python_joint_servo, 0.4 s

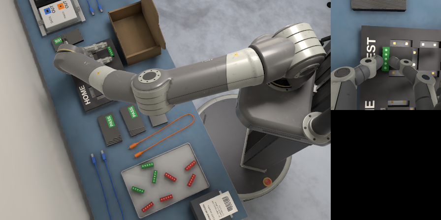R joints -35 90 -55 65 -114 -47 -37, 778 -14 59, 20 -35 -92, -80 -60 5, 9, tips 0 -17 176, 30 126 156, 0 15 178, -30 122 160. Torso joints 944. Camera 285 505 1365, 8 -30 -95, -97 -25 0
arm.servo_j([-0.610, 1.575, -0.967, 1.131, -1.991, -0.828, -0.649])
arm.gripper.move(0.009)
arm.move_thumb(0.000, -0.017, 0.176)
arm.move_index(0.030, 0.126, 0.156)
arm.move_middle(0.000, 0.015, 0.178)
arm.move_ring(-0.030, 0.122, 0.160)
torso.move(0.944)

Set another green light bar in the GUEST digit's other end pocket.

arm.servo_j([-0.609, 1.575, -0.967, 1.130, -1.991, -0.828, -0.649])
arm.gripper.move(0.008)
arm.move_thumb(0.000, -0.018, 0.176)
arm.move_middle(0.000, 0.016, 0.178)
